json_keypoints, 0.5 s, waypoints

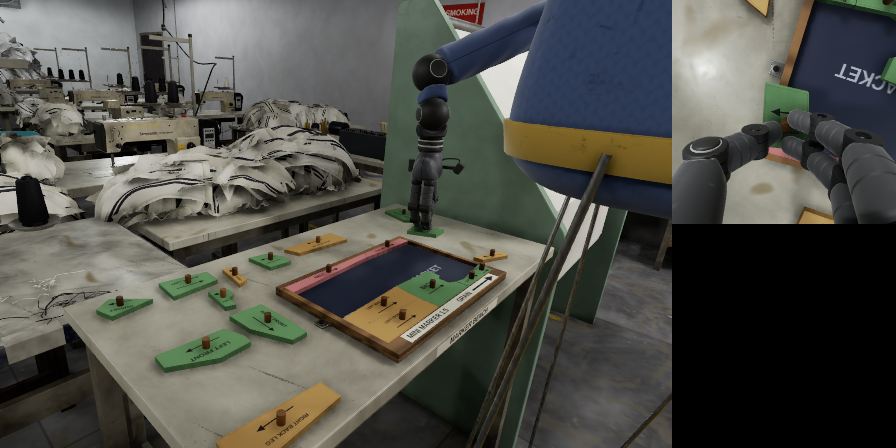R 512 -429 93, -4 -2 -100, -19 98 -2, 1, tips 0 -13 177, 15 13 178, -15 8 177. Base. Camera 47 505 427, 59 -73 -33, -76 -64 5
{"arm": {"points": [516.6, -426.1, 212.5, 514.3, -439.3, 92.7, 510.2, -418.3, 92.4], "thumb": [0.0, -13.4, 176.6], "index": [15.2, 12.9, 178.0], "middle": [-15.2, 7.9, 176.9]}, "base": [0.0, 0.0, 0.000]}

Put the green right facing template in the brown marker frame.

{"arm": {"points": [532.3, -408.1, 184.1, 527.1, -419.8, 64.4, 527.2, -399.8, 64.1], "thumb": [0.0, -10.7, 175.2], "index": [15.2, 8.3, 176.2], "middle": [-15.2, 7.8, 176.9]}}
